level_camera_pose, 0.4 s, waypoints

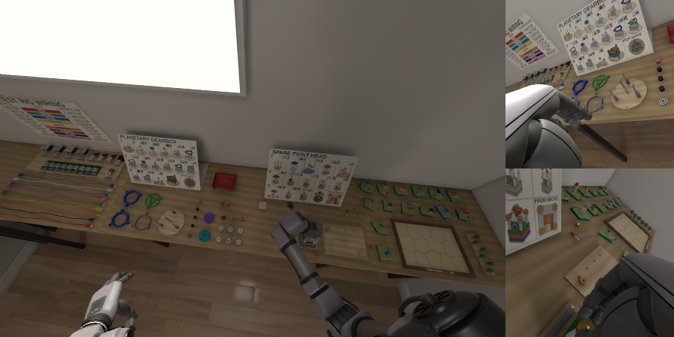R 250 857 210, -1 100 1, 100 1 7, 9, tips 14 35 124, 21 58 125, 5 60 125, -12 42 56, -27 39 52. L -381 690 -34, 0 100 0, 47 0 -88, 96, tips 15 12 123, 26 -105 124, 5 -106 125, -16 -106 122, -40 -102 103. Base. Head -28 58. Camera 961, 0 85 53, 100 0 0
R563714302499600501600501507009t500500500i500500500m500500500r500500500l500500500 L405672242500600500547500412096t500500500i500500500m500500500r500500500l500500500 B500500500 E500500

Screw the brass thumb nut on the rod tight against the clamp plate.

R563714303500600500600500495000t503514495i499494498m500493497l500501499 L405673242500600500547500412096
